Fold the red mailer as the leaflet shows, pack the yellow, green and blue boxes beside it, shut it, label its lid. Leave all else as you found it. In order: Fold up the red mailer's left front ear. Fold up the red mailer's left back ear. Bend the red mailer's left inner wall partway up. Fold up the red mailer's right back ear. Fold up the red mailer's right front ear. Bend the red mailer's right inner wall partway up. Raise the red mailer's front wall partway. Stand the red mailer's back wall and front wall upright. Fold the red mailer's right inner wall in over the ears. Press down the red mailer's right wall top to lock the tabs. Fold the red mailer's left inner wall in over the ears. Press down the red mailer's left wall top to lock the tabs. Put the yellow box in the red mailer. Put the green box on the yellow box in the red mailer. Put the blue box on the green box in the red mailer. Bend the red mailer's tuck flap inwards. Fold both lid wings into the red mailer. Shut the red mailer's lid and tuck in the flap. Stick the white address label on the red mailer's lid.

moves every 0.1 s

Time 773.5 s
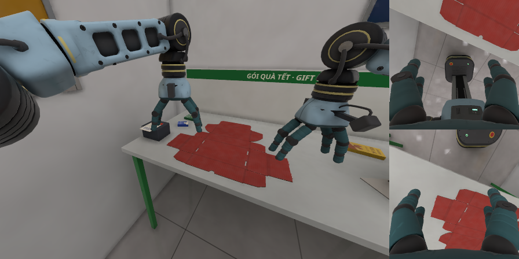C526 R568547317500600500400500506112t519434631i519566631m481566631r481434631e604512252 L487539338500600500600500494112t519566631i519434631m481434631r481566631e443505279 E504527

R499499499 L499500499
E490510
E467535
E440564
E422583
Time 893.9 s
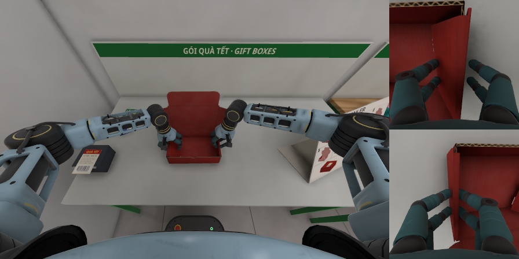C551 R529636337483599499401483499004t519490630i519510630m481510630r481490630e597560293 L471642337513599500401513498049t519532631i519467631m481467632r481532631e406569292 E500552

L500501499500500503500t500495500i500501500m500501500r500494500
L501503499500500509500i500500501
L503506499500500514500t500495500
L504510500500500517500t500495500r500494499
L503511500500500517500t500495500i500501500r500494500
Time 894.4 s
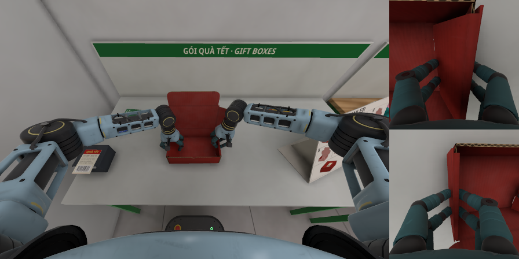C551 R529636337483599499401483499004t519490630i519510630m481510630r481490630e597560293 L472644337498600499400498498043t519526631i519466632m481467632r481526631e411569295 E500552

L502509499500500514500t500495500r500494500
L500505499501500510500t500499500r500499500
L499503499t500488496i500521495m500521495r500482493
L498501499500500501500t500477490i500539485m500539485r500465482
L497500499500500496500t500469484i500548475m500548474r500455471
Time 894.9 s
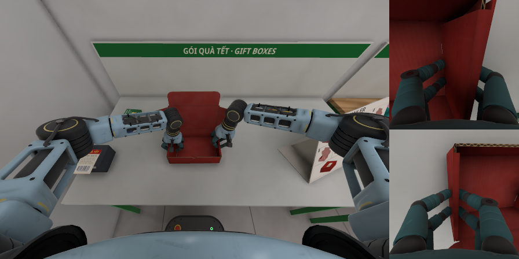C551 R529636337483599499401483499004t519489630i519509630m481510630r481490630e597560293 L471647337487599500401487498019t519517629i519482628m481482629r481516629e417569297 E500552

L497499499500500492500i500536480m500536479
L498499499500500489500t500479488i500524486m500525485r500465476
Rr500524487 L497499499500500488500t500482491i500518490m500519490r500469478
L496499499500501488500t500483491r500469478
L496498499500501487500i500520489m500521488
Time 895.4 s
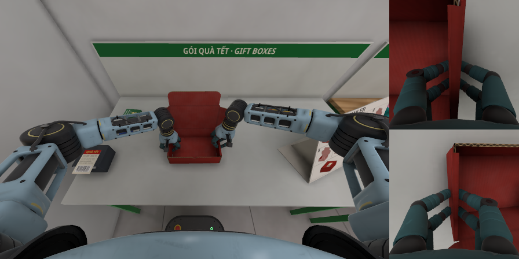C551 R529636337483599499401483499004t519489630i519509630m481509629r481489630e597560293 L470647337499600500400499498003t519510626i519490626m481490626r481509627e410570294 E500552

L495498499500501487500i500521488m500522487
L496499499500500491500
L497501499500500498500
L500502499500500504500i500523486m500523486
L502502499500500509500e514496510
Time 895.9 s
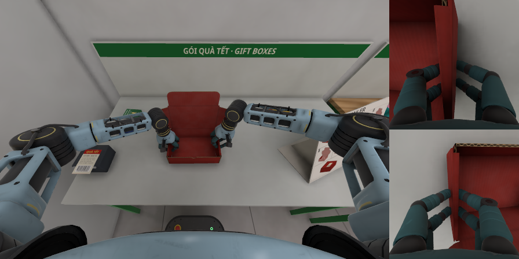C551 R529636337483599499401483499004t519489630i519509630m481509629r481489630e597560293 L469647337507600500400507498003t519509626i519489627m481489627r481508626e406570291 E500552

L503502499500500509500
hold
hold
hold
hold
Lt500492496i500512494m500512494r500484491
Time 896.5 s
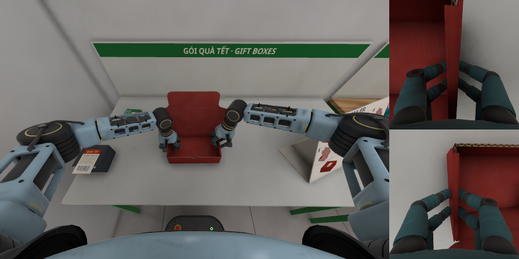C551 R529636337483599499401483499004t519489630i519509630m481509629r481489630e597560294 L469647337501600500400501498003t519509626i519490626m481489626r481508626e410569294 E500552

Lt500501500i500500501m500500501r500499500
Lt500502500i500498500m500498500r500502500
Lt500503500i500496500m500496500r500503500
Lt500510502i500490501m500490501r500511501
Lt500515504i500485503m500485503r500515503
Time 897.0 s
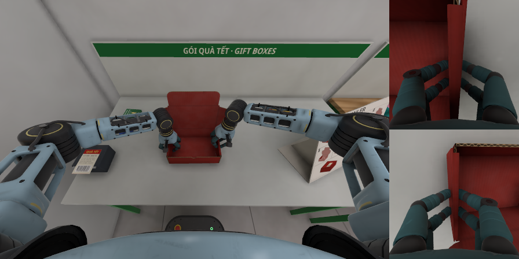C551 R529636337483599499401483499004t519489630i519509630m481509629r481489630e597560293 L469647337501600500400501498017t519517627i519483627m481483627r481516628e410569294 E500552

Lt500513504i500488503m500488503r500515503
Li500492503m500492503r500509503
L500499500
Lt500502501i500498501
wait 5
L499500499
hold
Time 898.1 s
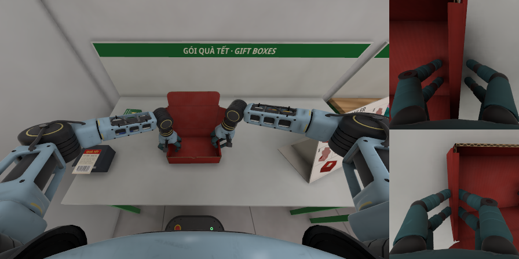C551 R529636337483599499401483499004t519489630i519509630m481509629r481489630e597560293 L469647337501600500400501498040t519528631i519473631m481472631r481528631e410569294 E500552

hold
hold
L501484499
L502468499
L503452499
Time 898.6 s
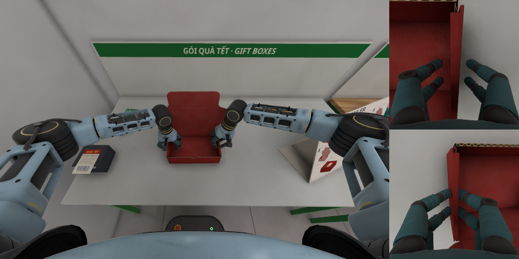C551 R529636337483599499401483499004t519489630i519509630m481509629r481489630e597560293 L469643337501600500400501498040t519528631i519473631m481472631r481528631e409568294 E500552

L502447499
L502453499
L501464499
L500479499
hold
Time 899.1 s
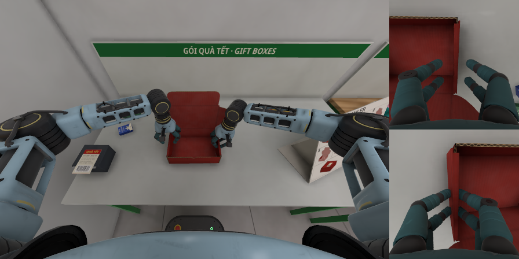C551 R529636337483599499401483499004t519489630i519509630m481509629r481489630e597560293 L470626337501600500400501498040t519528631i519473631m481472631r481528631e407561294 E500552

hold
hold
hold
Rt500506498i500488494m500489495r500513494 L495501499t500495500i500504500m500505500r500495500
Rt500499500i500499500m500499500r500499500 L491502499501501501500
Rt500498500i500502500m500502500r500498500 L488502499t500495500i500504500m500505500r500495500
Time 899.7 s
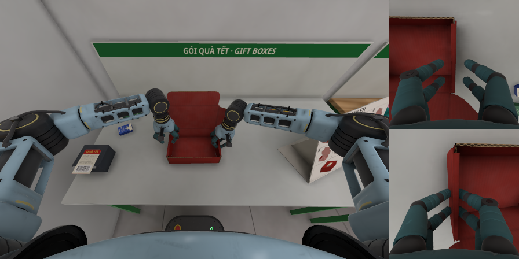C551 R529636337483599499401483499005t519489630i519510630m481510630r481489630e597560293 L469626337500600500400500498034t519525631i519475631m481475631r481525631e406561294 E500552

Rt500496500i500504500m500504500r500496500 L487502499t500496500i500504500m500504500r500496500
Rt500489500i500512500m500511500r500489500 L490503499t500496499i500505499m500505499r500495499
Rt500484501i500518501m500517501r500483501 L493503499t500490497i500515496m500515495r500485495
Rt500488501i500514501m500514501r500487501 L496504498t500497499i500504499m500504499r500496499
Rm500508501r500493501 L498504498t500502501i500498501m500497501r500503501
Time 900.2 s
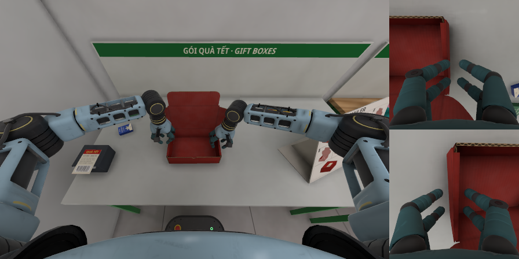C551 R529637337483599499401483499036t519473631i519525631m481525631r481474631e597560293 L465627337500600500400500499014t519516629i519486629m481486628r481514629e403561292 E500552

L499505499
Ri500501500 L500506499m500495502e502500501
L500508499e502500501
L499509499
L499511499
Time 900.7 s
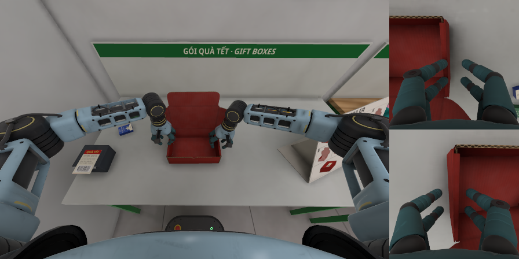C551 R529637337483599499401483499040t519472631i519528631m481528631r481472631e597560294 L465629337500600501400500499023t519521631i519481630m481481630r481521631e403562292 E500552

L498513499i500498501
L498514499m500497501
L497515499i500496502
Li500495503m500495502
Li500494504m500494503
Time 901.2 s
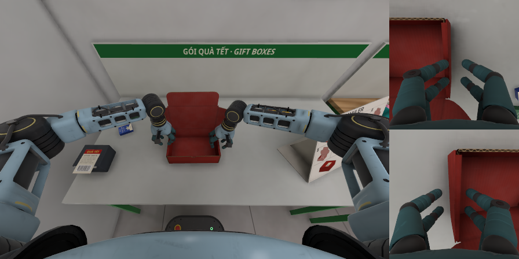C551 R529637338483599499401483499040t519472631i519528631m481528631r481472631e596560295 L465630338502600501400502499022t519521631i519483629m481483629r481521631e403563293 E500552

L497510499i500493504
L497506499i500492505m500493504
L497501499m500492504
L499495499i500492505
R500499500 L502492499i500492504m500493503
L508489499
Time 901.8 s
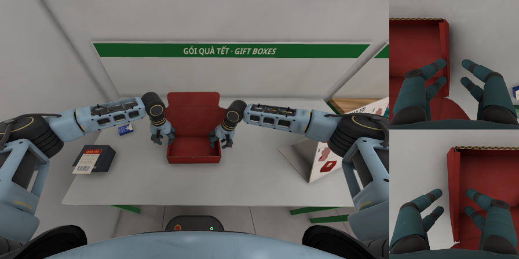C551 R529637337483599499401483499040t519472631i519528631m481528631r481472631e597560293 L465629337501600500400501499028t519521631i519477633m481477633r481521631e404562292 E500552

L516487498i500498500m500500499
L521488498i500503498m500504498
L518492499i500505497
L510496499
hold
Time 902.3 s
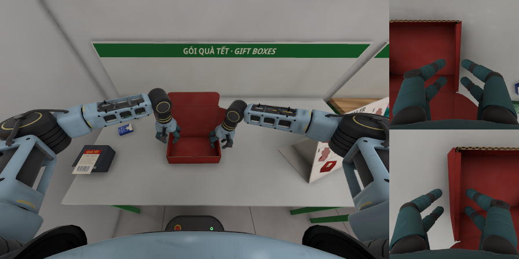C551 R529637337483599499401483499040t519472631i519528631m481528631r481472631e597560293 L471625337500600500400500499027t519521631i519478632m481478632r481521631e407561295 E500552

hold
hold
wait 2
R500499498
hold
hold
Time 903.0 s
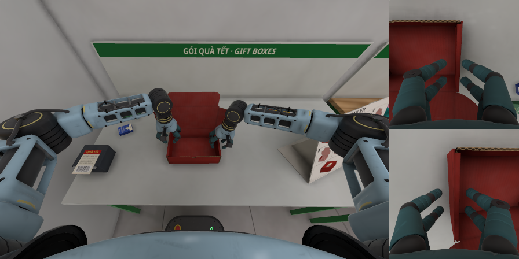C551 R529637337483599499401483499040t519472631i519528631m481528631r481472631e597560293 L471625337500600500400500499025t519521631i519479631m481479631r481521631e407561295 E500552

hold
R500484499t500494500i500506500m500506500r500494500 L499488493
R500468497t500482500i500518500m500518500r500482500 L497478485
R502453489501500496500t500471500i500529500m500529500r500471500 L495478473
R505449477500501492500t500471501i500533500m500533500r500467500 L493487465e481493489
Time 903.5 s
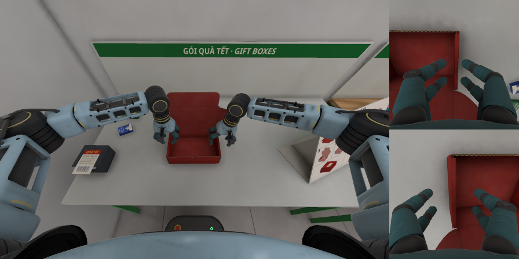C551 R530626335485599500401485499081t519450632i519547632m481547632r481452632e599557292 L470619331500600501400500499025t519521631i519479631m481479631r481521631e405559293 E500552

R518461463499508487500t500481500r500476499 L494494471
R534478453498517485500t500489499e524482482 L496498483
R551492452498529489500m500505499e536487468
R563498456498538494500e545494452
R568499460499543497500
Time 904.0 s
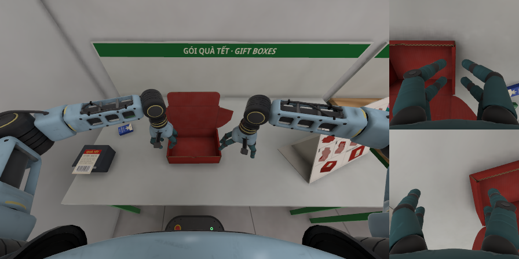C551 R547618318499600500405499532112t519434631i519566631m481566631r481434631e611550282 L469619326500600501400500499025t519521631i519479631m481479631r481521631e401558291 E500552

R568500463499543499500
R560500467499538499500
R549500473499532499500
R531500482499521499500
hold
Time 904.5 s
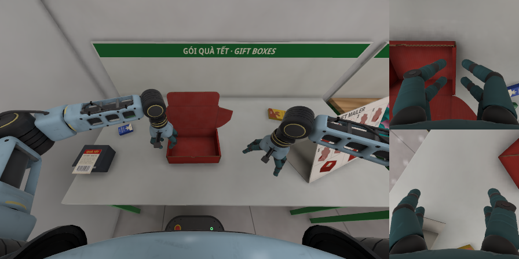C551 R567618308499600500428499570112t519434631i519566631m481566631r481434631e624551258 L469618326500600500400500499025t519521631i519479631m481479631r481521631e401558291 E500552

R505500496
hold
hold
hold
R500498499 L500497498
R500492499e499491502 L500492499e501492500
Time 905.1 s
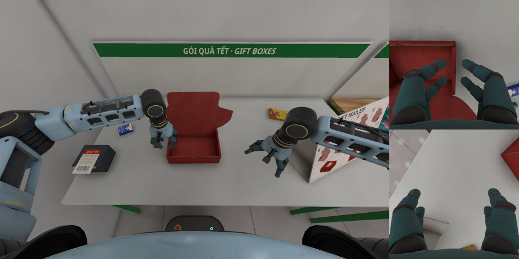C551 R569618307500600500431500572112t519434631i519566631m481566631r481434631e625551257 L469619326500600500400500499025t519521631i519479631m481479631r481521631e401558291 E500552

R499483499e499482502 L499483499e500484500
R499474499e500475502 L499475499e501475500
R499468499e500472501 L499468498e501471501
R500467499e500472501 L499467499e501471501
R500470499e500473501 L499470499e501473501
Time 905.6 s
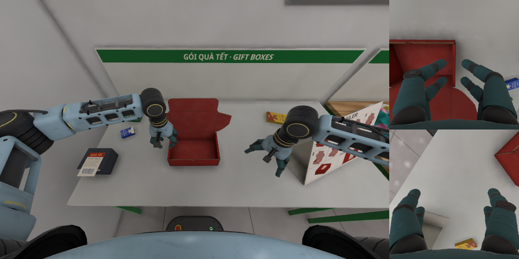C551 R569617307500600500431500572112t519434631i519566631m481566631r481434631e625550257 L469617326500600500400500499025t519521631i519479631m481479631r481521631e401557291 E500552

R500474499e500476501 L499474499e500475500
R499475499e500476502 L500475499e501476501
R499478499e500477502 L500478499e502478501
R499478499e499477502 L500479499e502478501
R500483499e499477502 L499483499e501479500
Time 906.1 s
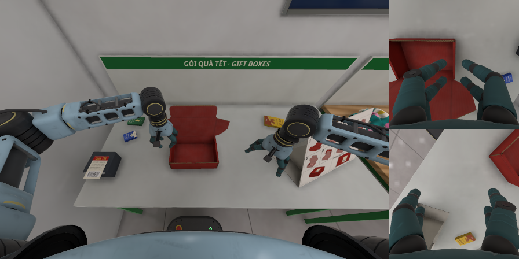C551 R569617307500600500431500572112t519434631i519566631m481566631r481434631e625550257 L469617326500600500400500499025t519521631i519479631m481479631r481521631e401557291 E500552

R500489499 L499489499
hold
hold
hold
B500500501
B498497506
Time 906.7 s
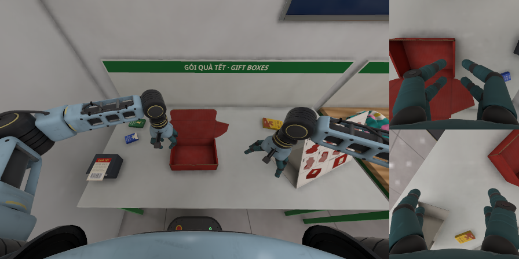C551 R569619307500600500431500572112t519434631i519566631m481566631r481434631e625550257 L469619326500600500400500499025t519521631i519479631m481479631r481521631e401558291 E500552

B496493514
B493487524
B491482533
B489477542
B487474550
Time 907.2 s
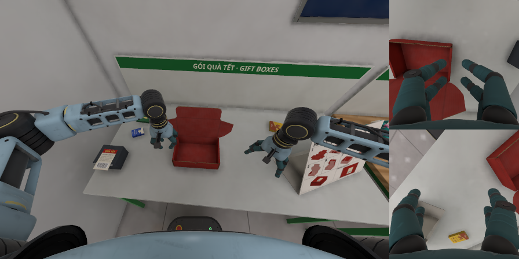C551 R569618307500600500431500572112t519434631i519566631m481566631r481434631e626550257 L469619326500600500400500499025t519521631i519479631m481479631r481521631e401558291 E500552

B485470557
B484466564
B483462570
B482460574
B481459577
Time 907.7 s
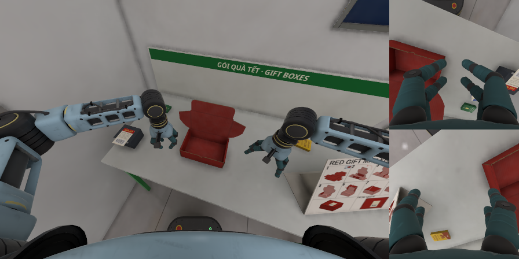C551 R569618307500600500431500572112t519434631i519566631m481566631r481434631e625550257 L469619326500600500400500499025t519521631i519479631m481479631r481521631e401558291 E500552

B481457580
B481456582
B480456582
B480457581
B481458578
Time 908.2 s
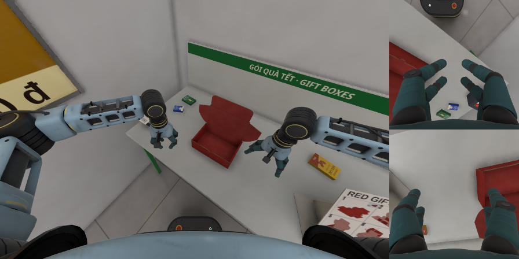C551 R569619307500600500431500572112t519434631i519566631m481566631r481434631e625550257 L469619326500600500400500499025t519521631i519479631m481479631r481521631e401558291 E500552

B482460575
B483462571
B484465565
B485469559
B487473552
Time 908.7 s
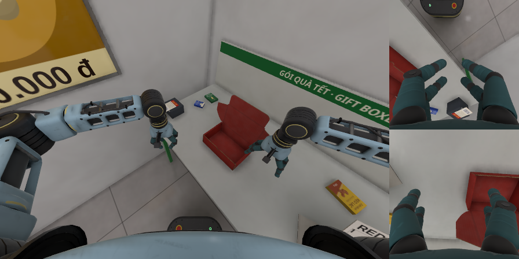C551 R569619308500600500431500572112t519434631i519566631m481566631r481434631e625550259 L469619326500600500400500499025t519521631i519479631m481479631r481521631e401558288 E500552

B489477544
R498499499 B491481535
B493486526
B495492516
B498497507
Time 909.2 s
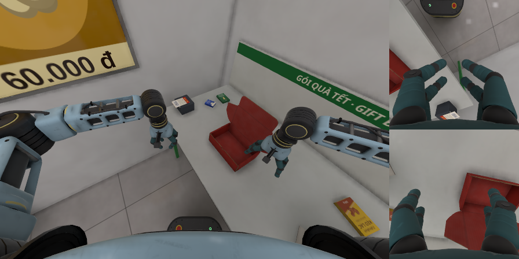C551 R569619307500600500431500572112t519434631i519566631m481566631r481434631e624550257 L469619326499600500400500499025t519521631i519479631m481479631r481521631e400558291 E500552

hold
hold
hold
hold
hold
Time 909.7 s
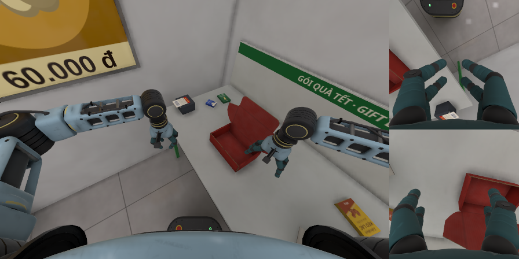C551 R569619307500600500431500572112t519434631i519566631m481566631r481434631e625550257 L469619326500600500400500499025t519521631i519479631m481479631r481521631e401558291 E500552

R512502493500507500500
R526506488500514500500
R544511481500523500500
R557514475500530500500
R566516470500535500500
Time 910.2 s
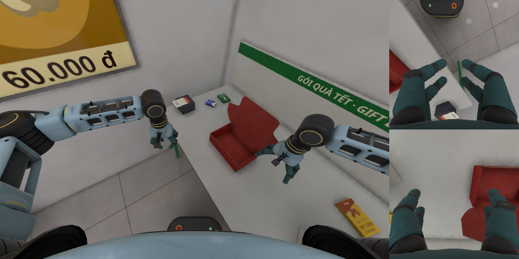C551 R581622302499600500448500586112t519434631i519566631m481566631r481434631e628551243 L469619326500600500400500499025t519521631i519479631m481479631r481521631e401558291 E500552

R570517469500537499500
R572517468500538499500e493499440
R573517469500539499500e490500448
R573518468500539499500e489500456
R572518468500539499500e489500465
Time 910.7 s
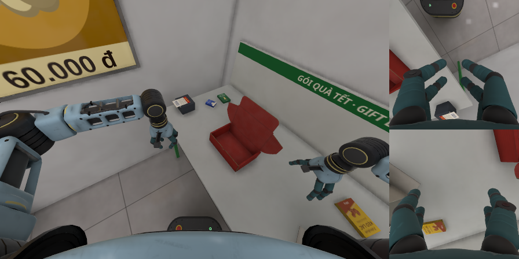C551 R611629290499600500501500600112t519434631i519566631m481566631r481434631e625550218 L469618326500600500400500499025t519521631i519479631m481479631r481521631e401558291 E500552

R573518467499539499500e491500474
R573518468499539499500e493502482
R573517469500538499500e495503488
R572517469500538499500e498505496
R573517469500539499500e500505501
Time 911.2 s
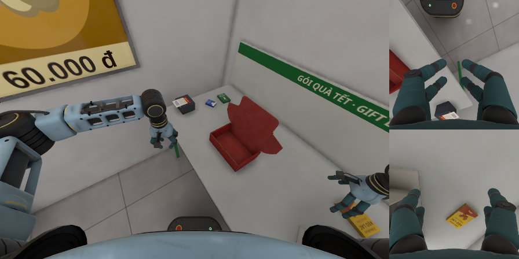C551 R642637278499600500554501584112t519434631i519566631m481566631r481434631e622551210 L469618326500600500400500499025t519521631i519479631m481479631r481521631e401558291 E500552

R572518469500539499500e503506508
R571517470500538499500e506507516
R569516471500536498500e508509522
R560513475500532498500
R550511480500526498500
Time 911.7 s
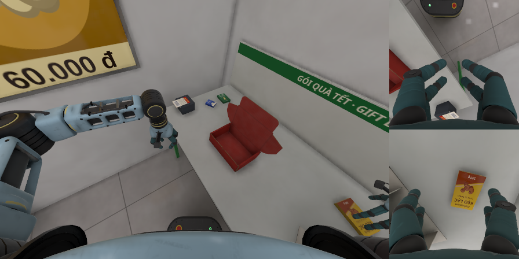C551 R671645265498600500589501545112t519434631i519566631m481566631r481434631e624555216 L469619326500600501400500499025t519521631i519479631m481479631r481521631e400558291 E500552

R535507486500519498500
R523504491500512499500
R512501496500507499500
hold
hold
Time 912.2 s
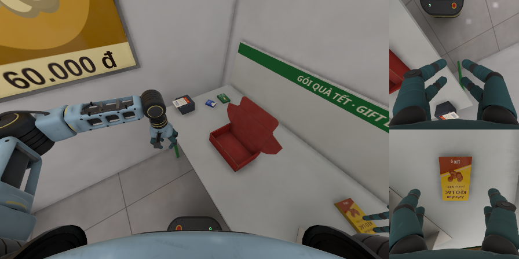C551 R681647261499600500596501527112t519434631i519566631m481566631r481434631e626556222 L469619326500600500400500499025t519521631i519479631m481479631r481521631e400558291 E500552

R500499500
hold
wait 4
R498498499
hold
hold
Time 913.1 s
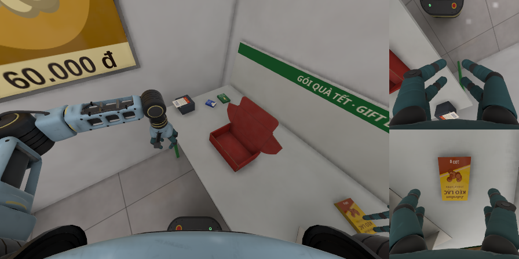C551 R681647261500600500596500527112t519434631i519566631m481566631r481434631e626556222 L469619326500600500400500499025t519521631i519479631m481479631r481521631e400558291 E500552

hold
R497511503t500504500i500495500m500496500r500504500
R496524506t500508503i500487504m500487504r500513504
R497531507500499500500t500503500i500496500m500496500r500504500
R499531506500499499500t500509502i500486503m500485503r500515503
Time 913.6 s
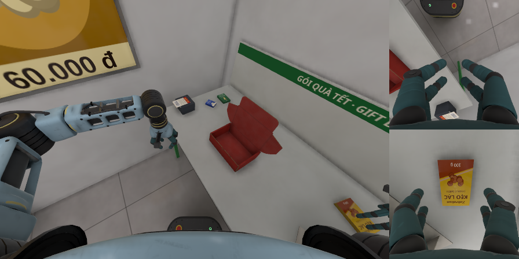C551 R680654263499600500596501527103t519440633i519559633m481558633r481442633e627557228 L469619326500600500400500499025t519521631i519479631m481479631r481521631e401558292 E500552

R500531504t500499499i500501499m500501499r500500499
R500534502t500510502i500485502m500485502r500516502
R499535502t500495498i500507497m500508497r500492497
R498532501
R497527499t500493498m500511497
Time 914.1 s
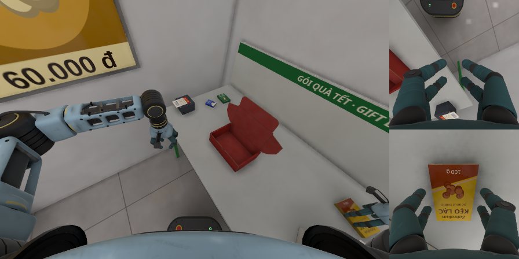C551 R681667265500600500596500529099t519441632i519556633m481556632r481444632e626561247 L469619326500600500400500499025t519521631i519479631m481479631r481521631e400558291 E500552

R498517496
hold
Rr500499500
Ri500501500
hold
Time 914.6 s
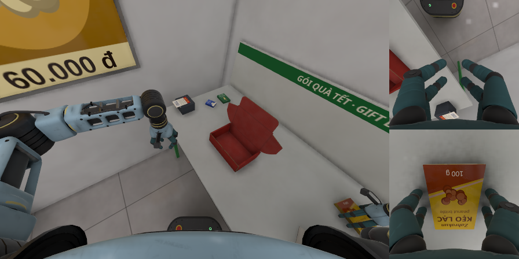C551 R681672265500600500596500528107t519438631i519561631m481561631r481438631e624567248 L469619326500600500400500499025t519521631i519479631m481479631r481521631e400558291 E500552

Rt500501500i500499500m500499500r500502500
Rt500505500i500495500m500495500r500506500
hold
Rt500504500i500495500m500495500r500505500
Rt500504500i500495500m500495500r500505500
Rt500504500i500495500m500495500r500505500
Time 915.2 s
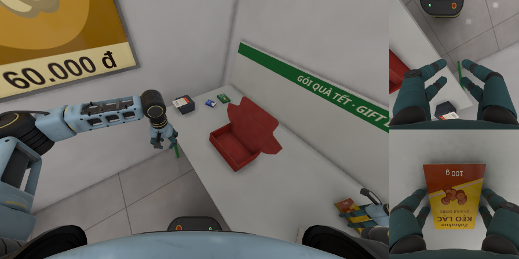C551 R681672265500600500596500528095t519444631i519555631m481555631r481445631e624567248 L469619326500600500400500499025t519521631i519479631m481479631r481521631e400558291 E500552

Rt500504500i500495500m500495500r500505500
Rt500504500i500495500m500495500r500505500
Rt500504500i500495500m500495500r500505500
Rt500504500i500495500m500495500r500505500
Rt500504500i500499500m500499500r500501500
Rt500501500
Rt500502500i500494501m500494501r500507501
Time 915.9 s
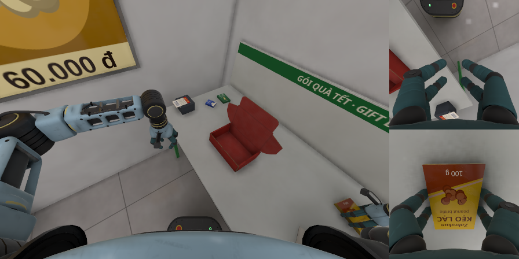C551 R681672265500600500596500528083t519451631i519550631m481550631r481451631e624567248 L469619326500600500400500499025t519521631i519479631m481479631r481521631e400558291 E500552

Rt500506501i500487501m500488501r500513501
Rt500509500i500483500m500483500r500517500
Rm500485500r500516500
Ri500485500
hold
Ri500486500
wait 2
R498482499
R497463499
R493442499
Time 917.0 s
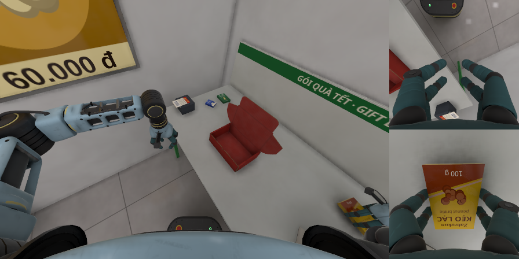C551 R680665264500600500596500528079t519452631i519547631m481548631r481452631e626561245 L469619326499600500400499499025t519521631i519479631m481479631r481521631e400558291 E500552

R484431499e505447442 Le501501501
R465433502500498500500
R448442507500494499500
R432461518500485499500
R424479526500476500500
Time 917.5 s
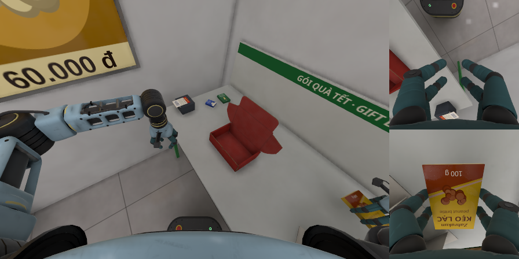C551 R666643267501600500594499534079t519452631i519547631m481547631r481452631e625539223 L469619326500600500400500499025t519521631i519479631m481479631r481521631e400558292 E500552

R419491531500470501500
R418497533500467502500
R417499533500466502500
R417500533500466501500
R417499533500466501500e506514519
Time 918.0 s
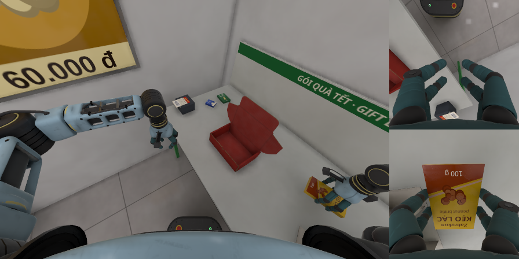C551 R633642280501600500570499572079t519452631i519547631m481548631r481452631e625536223 L469619326499600500400499499025t519521631i519479631m481479631r481521631e401558291 E500552

R417499533500467501500e508520522
R418499533500467501500e508526529
R419499533500467501500e507532537
R419500534500467501500
R421499537500467501500
